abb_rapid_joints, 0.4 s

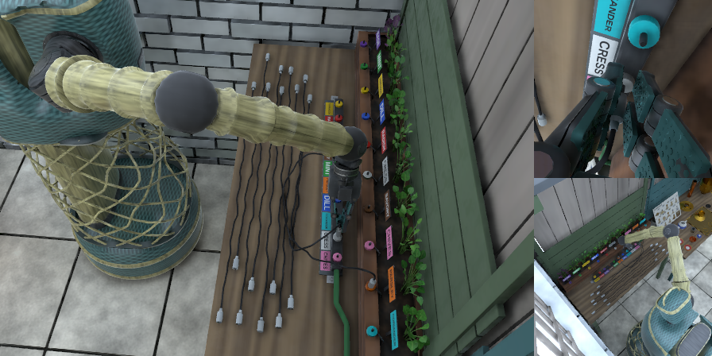R joints 125 32 24 93 101 67 -45, 802 -434 72, -2 -46 -89, 100 -3 0, 13. Torso joints 598. Base. Camera 649 -1117 1246, -3 57 -82, 100 6 0
MoveAbsJ [124.9,32.2,24.2,93.2,100.8,66.6,-45.2], vmax, fine, tool0;
g_MoveTo 12.5;
Set_torso [597.9];
Set_base [0.0,0.0,0.0];

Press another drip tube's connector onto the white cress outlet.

MoveAbsJ [123.1,32.9,24.5,92.4,100.9,65.1,-45.7], vmax, fine, tool0;
g_MoveTo 0.0;
